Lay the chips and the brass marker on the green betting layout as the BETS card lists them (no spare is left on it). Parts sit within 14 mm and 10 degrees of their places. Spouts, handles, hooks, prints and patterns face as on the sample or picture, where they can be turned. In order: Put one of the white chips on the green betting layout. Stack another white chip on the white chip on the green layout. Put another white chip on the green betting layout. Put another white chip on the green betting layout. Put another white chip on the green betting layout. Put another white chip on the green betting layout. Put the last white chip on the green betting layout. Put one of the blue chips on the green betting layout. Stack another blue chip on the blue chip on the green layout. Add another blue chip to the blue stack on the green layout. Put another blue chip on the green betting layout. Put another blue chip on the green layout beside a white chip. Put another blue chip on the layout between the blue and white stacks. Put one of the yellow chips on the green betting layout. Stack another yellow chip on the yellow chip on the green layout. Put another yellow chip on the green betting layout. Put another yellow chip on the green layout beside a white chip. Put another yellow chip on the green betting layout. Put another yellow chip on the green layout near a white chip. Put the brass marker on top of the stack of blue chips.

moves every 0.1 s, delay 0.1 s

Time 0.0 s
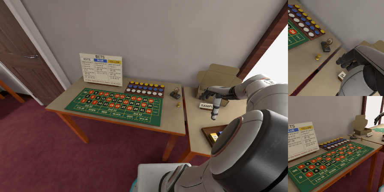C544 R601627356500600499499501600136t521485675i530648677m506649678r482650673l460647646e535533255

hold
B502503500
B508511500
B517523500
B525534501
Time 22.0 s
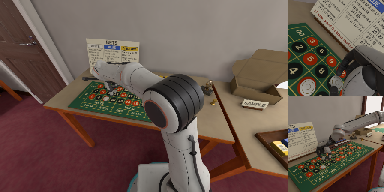C544 R442631396501600500496500600018t524539655i524594657m509563593r486560583l469558575e515541286

R471509483
R480512488
R488514492
R495512496
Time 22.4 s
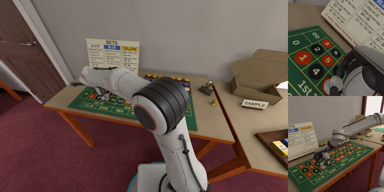C544 R430636389501600500496500600018t524539655i524594657m509563593r486560583l469558575e509543287

R499508498t500502499i500497498
R500504499m500500501r500500501l501500501
Rm500500502r500499502
Ri500498499l501499502
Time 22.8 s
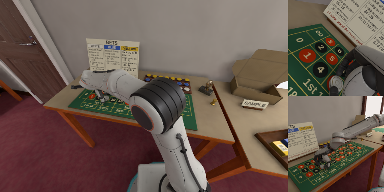C544 R429639389500600500495500600019t524538655i524594656m509563594r486559584l469558576e507544287

R501499499
hold
Rt500501500i500499500
R501500499t500499500i500499500l500501499
Ri500501500
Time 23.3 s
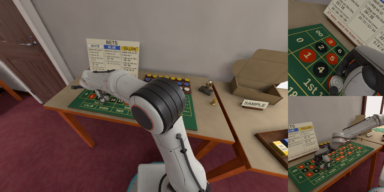C544 R429639389500600500495500600019t524538655i524594656m509563595r486558585l470557577e507544287

R501499499t500498500i500502500
R501495500t500497500i500503500
R502491500t499495500i499506500m500500502r500500502l500499502
R507486501t499495500i499506500m500499506r500500503l501498504
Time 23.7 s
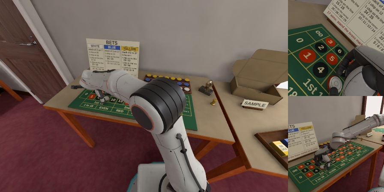C544 R429638389500600500495500600022t524536655i524596656m509563595r486559585l469558577e508544287

R514482504m500499507l501498504
R525482508m500500506r500500503l501498504
R536487511m500500504r500500503l500500503
R544491514r500500503l501500503
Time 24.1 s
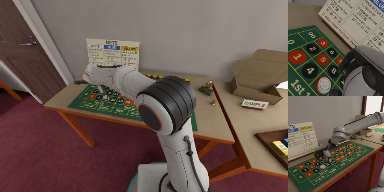C544 R437632391500600500495500600029t523532655i523602656m509562603r486558589l470555582e512542286

R547495516r500500503
R549498516m500500501
R550499516r500499502
R550499516
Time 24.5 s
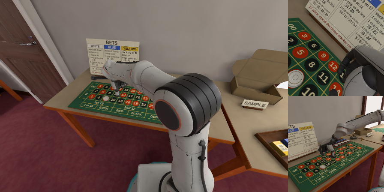C544 R457631398500600500495500600029t523532655i523602656m509562605r486558593l470555584e520539283

R550499517
R551499517
R549498516l500500501
R549499516
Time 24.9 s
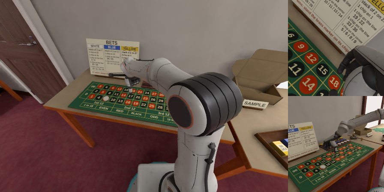C544 R478631406499600500495500600029t523532655i523602656m509562605r486557593l470555584e527537282

R550499516
R550499516
R550498516
R549499516
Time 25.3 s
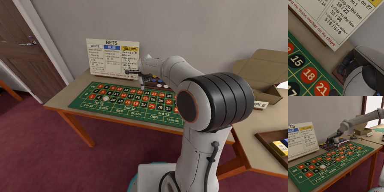C544 R500631413499600500495500600029t523532655i523602656m509562605r486557594l470555585e531537283

R549499516
R548500516
R546502515
R540504513
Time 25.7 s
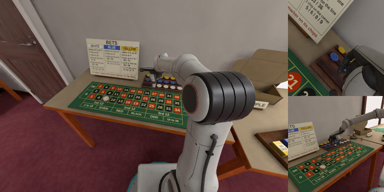C544 R520631420499600499495501600029t523532655i523602656m509562605r486557594l470555585e535538287

R534507510
R523508507
R511510503
R503507500
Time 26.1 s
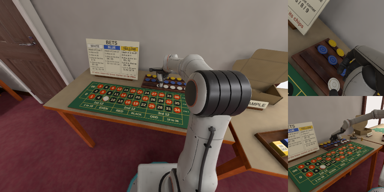C544 R533634424499600499495500600029t523532655i523602656m509562605r486557594l470555585e538540292

R501503499
hold
R500499499
hold
hold
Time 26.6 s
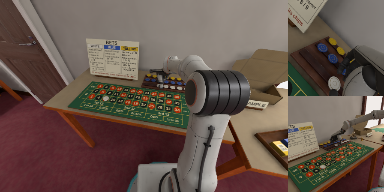C544 R533636424499600500495500600029t523532655i523602656m509562605r486557594l470555585e539540292

R500503499
R500508499
R500508499
R500505499
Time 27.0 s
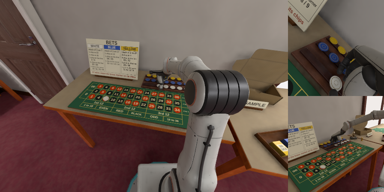C544 R533638424500600500495500600029t523532655i523602656m509562605r486557594l470555585e539540293

hold
hold
hold
Rt502508500i501494500
Ri501489500
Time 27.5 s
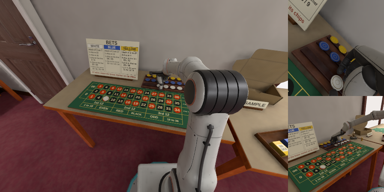C544 R533639424500600500495500600028t523532655i523601656m509562605r486557594l470555585e539540293

Ri501494500
Rt500503500i500495500
Rt499499499i500499499l500501499
Rt499501499i500497499m500500496r500500496l501501497
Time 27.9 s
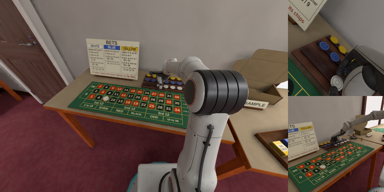C544 R533639424500600500495500600018t524538655i524594657m509562605r486557594l470555585e539540293

Rt500501499m500499495l501501496
R500498499t501503499i501496499r500500496l501501496
R500497499m500500495r500500496l500500496
R500496499t501504499m500500495r500500496l500501497
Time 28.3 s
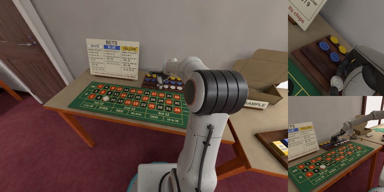C544 R533639424500600500495500600018t524538654i524593656m509561600r486557589l470556580e539540293

R500494499r500501496l500501497
R500491498m500501496r499501497l500501497
R496487493i500496499r499501497
R490484486
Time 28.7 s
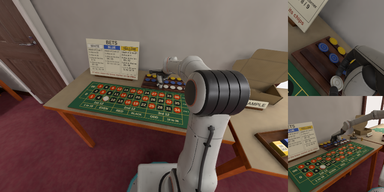C544 R533636424500600500495500600018t524538654i525593656m509562594r486558584l469558576e539540292

R482484478m500501499r500502498
R474488469
R470493462
R467497459
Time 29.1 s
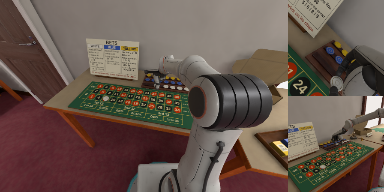C544 R524631413500600501495499600018t525538654i524592657m509563593r486560582l469558575e537537283

R467500460
R468504461
R472508465
R477512471
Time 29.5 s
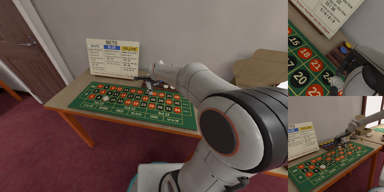C544 R510632396500600501496499600018t525538654i524592657m509563593r486560582l469558575e536534268

R483515480
R490516488
R496514494
R499510498
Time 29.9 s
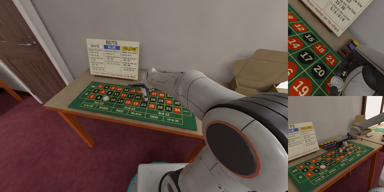C544 R503638389500600500495500600018t525538654i524592657m509563593r486560582l469558575e537533264

R500505499
hold
R500500499
hold
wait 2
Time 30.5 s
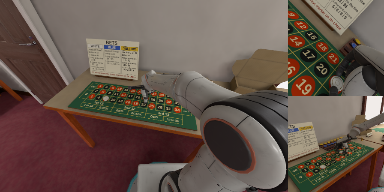C544 R503640389500600500495500600018t525538654i524592657m509563593r486560582l469558575e536533265

Rt500502500i501497499
R501500500t500501500i500499500
Rt500499500i500501500
R501498499t500499500i500502500
R501493499t500498500i500503500
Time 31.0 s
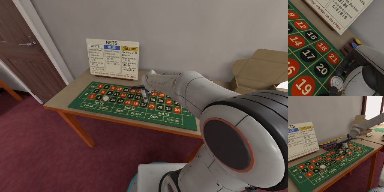C544 R503640389500600500495500600019t524537655i524593657m509563593r486560582l469558575e536533265

R502488500t499497500i499504500m500500501r500500501
R508483505t499493502i499507500m500499506r500499503l500499502
R516481511t499496500i499506500m500499508r500500505
R525483518m500500508r500500505l501497505
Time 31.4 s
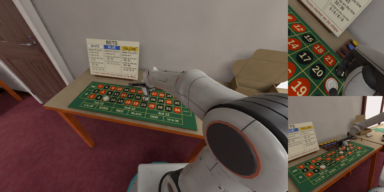C544 R505635390500600500495500600027t524532656i523599657m509562597r486559584l469557577e537533264

R534488524m500500506r500500505
R540493529m500500504l501498504
R542496531r500500503l501500503
R543498531m500500501r500500503
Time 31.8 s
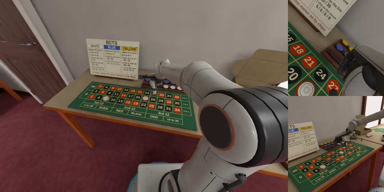C544 R520631401499600499495501600029t523532655i523601657m509562604r486559590l470554582e537534269

R543499530m500500501r500499502l500501502
R542501530
R538503528r500499501l500501501
R532506523r500499501
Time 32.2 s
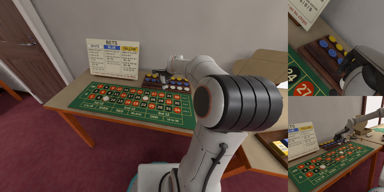C544 R538631415499600499495501600029t523532655i523601657m509562605r486558593l470555584e539536281

R525508517
R514509509
R506509503
hold
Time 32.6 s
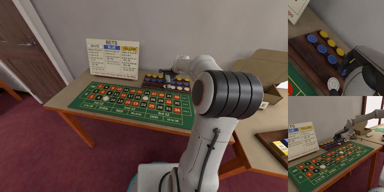C544 R547635421499600499495501600029t523532655i523601657m509562605r486557594l470555584e542539290

R499501499501500499500
hold
hold
hold
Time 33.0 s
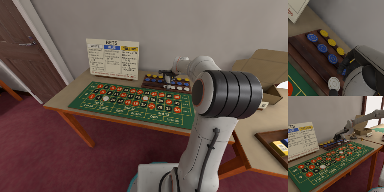C544 R547636421500600500495500600029t523532655i523601657m509562605r486557594l470555584e542539290

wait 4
R500505498
R500510498
R500509499
R500504499
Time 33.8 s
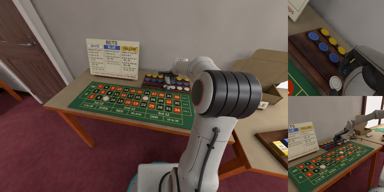C544 R547638421500600500495500600029t523532655i523601657m509562605r486557594l470555584e542539291

R500501499
hold
R500499499
hold
Rt500506500i500497500
